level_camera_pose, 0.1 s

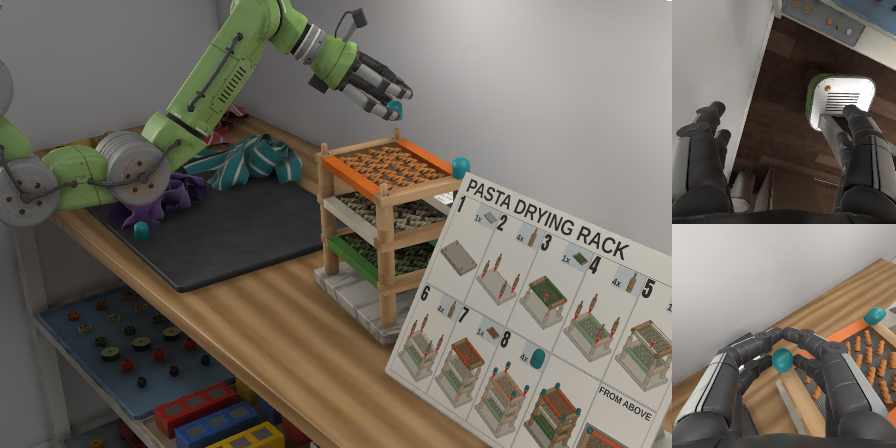R 71 512 1610, 81 58 -3, -4 0 -100, 0, tips 18 -8 146, 18 5 146, -18 17 146, -18 -21 147. L -945 735 1898, 0 100 0, 81 0 -58, 126, tips 18 74 147, 18 -74 147, -18 -74 147, -18 74 147. Base. Camera 803, -2 41 91, 100 5 0
R518628652581558497496500400000t500500500i500500500m500500500r500500500 L264684724500600500581500442126t500500500i500500500m500500500r500500500 B500500500

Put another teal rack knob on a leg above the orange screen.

R518629653582557497496500400000t500502499i500496498m500495499r500505498
